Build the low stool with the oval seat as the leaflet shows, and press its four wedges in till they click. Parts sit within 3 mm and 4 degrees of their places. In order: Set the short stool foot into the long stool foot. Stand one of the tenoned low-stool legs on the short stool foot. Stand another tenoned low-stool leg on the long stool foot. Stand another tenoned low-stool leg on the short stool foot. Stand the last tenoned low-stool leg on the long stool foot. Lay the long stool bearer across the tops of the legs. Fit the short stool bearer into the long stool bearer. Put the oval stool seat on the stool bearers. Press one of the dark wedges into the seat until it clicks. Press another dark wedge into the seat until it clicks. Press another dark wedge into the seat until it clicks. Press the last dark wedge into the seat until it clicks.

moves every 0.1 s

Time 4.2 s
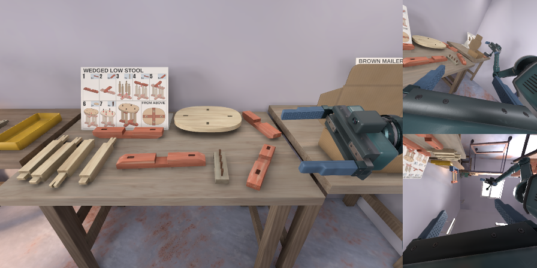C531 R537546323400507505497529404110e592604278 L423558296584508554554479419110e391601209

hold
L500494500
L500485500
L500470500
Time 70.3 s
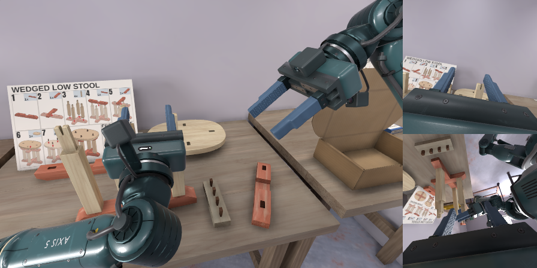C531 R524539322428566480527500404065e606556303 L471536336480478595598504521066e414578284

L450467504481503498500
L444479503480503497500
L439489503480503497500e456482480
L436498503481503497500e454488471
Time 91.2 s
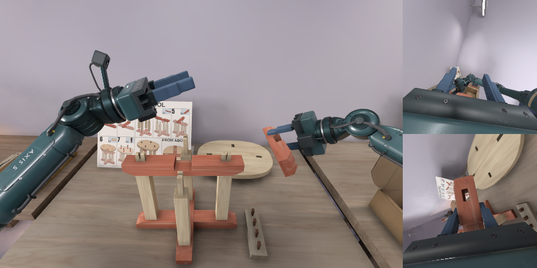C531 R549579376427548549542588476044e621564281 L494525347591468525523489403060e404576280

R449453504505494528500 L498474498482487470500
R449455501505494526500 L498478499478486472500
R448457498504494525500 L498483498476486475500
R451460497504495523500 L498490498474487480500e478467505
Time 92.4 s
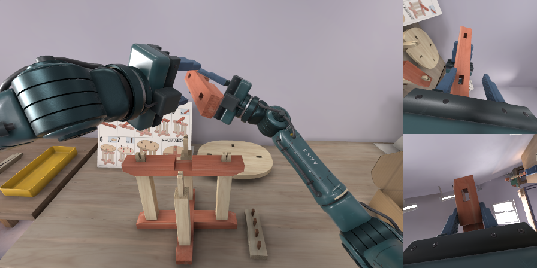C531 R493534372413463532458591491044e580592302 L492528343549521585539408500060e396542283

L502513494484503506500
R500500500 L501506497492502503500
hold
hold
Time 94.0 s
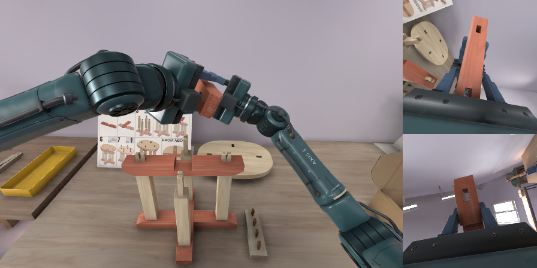C531 R493534372413463532459591491044e579592302 L500536354550533580544411509058e404540288

L500500499500500500460
L500500500500500500460
L500500500500500500460
L500500500500500500490
L500500500500500500490
L500500500500500500490
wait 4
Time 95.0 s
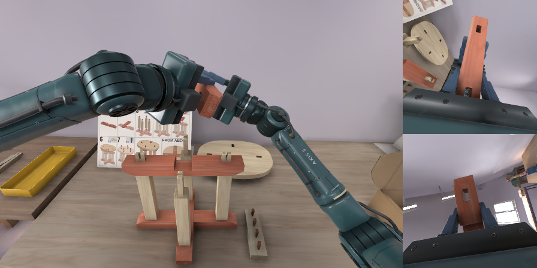C531 R493534372413463532459591491044e579592302 L500536354550533580544411509044e404540288

R500500500500500500530
hold
hold
hold
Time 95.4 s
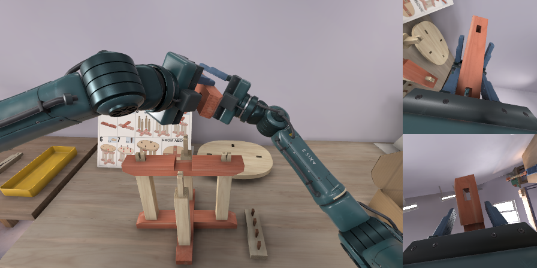C531 R493534372413463532459591491071e579592302 L500537354550533580544411509044e404540288

hold
hold
R506502498
R516506494
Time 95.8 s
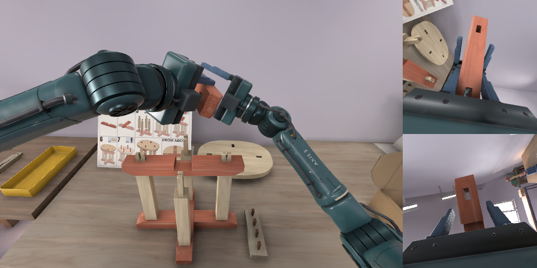C531 R495535372413463532459591491074e580592302 L500536354550533580544411509044e404540288

R529515491498499502500
R540526491495499504500
R546537496491499508500 L499502495500501503500
R546545504486498513500 L497507487500501509500
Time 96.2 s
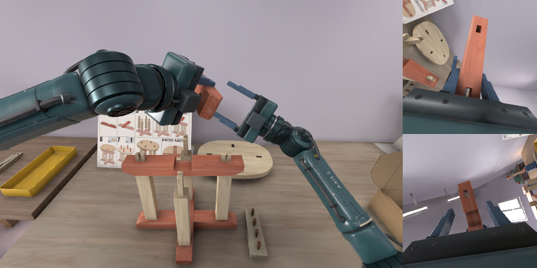C531 R512547370416459535451585481074e586600290 L499537352549535580547412509044e404540288

R543550511480497518500 L494514477499502517500
R539552515475496522500e492521473 L492521467498504525500
R535552516471495525500 L489525464497505531500
R532550515468495527500 L487526469497506535500
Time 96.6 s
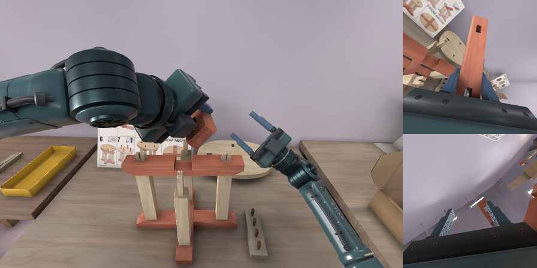C531 R528568376428450548431552450074e583609278 L495546339536555575577437509044e403531286

R529548514466496529500 L485527482496506537500
R526545513465496530500 L484528498496506537500
R523544512464495530500 L483530511496506535500
R521543512464495530500 L482533518497505532500
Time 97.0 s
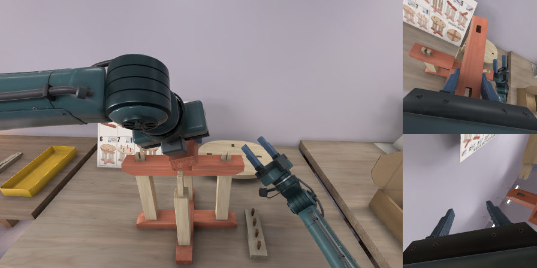C531 R539588381446454570426487434074e580613270 L488558339508572569599485504044e409521287

R519542510464495530500 L486531516498504524500
R518542509464495530500 L493525509500502513500
R517541508465495530500 L498516502
R517541509464495530500
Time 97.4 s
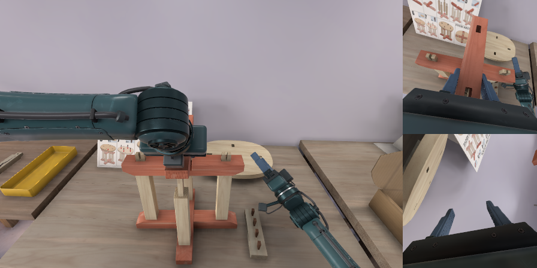C531 R546606385456474586451426453074e585613265 L485568343497574568600503501044e414523290

R516541508465495529500
R515541507465495529500
R513537505468496526500
R511529504474497521500
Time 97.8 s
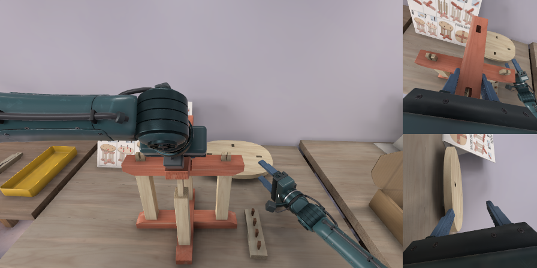C531 R552623388455501589489401496074e597605268 L485568342497574568600502501044e414523290

R507518502484498514500
R503507501493499506500
R500502500
hold
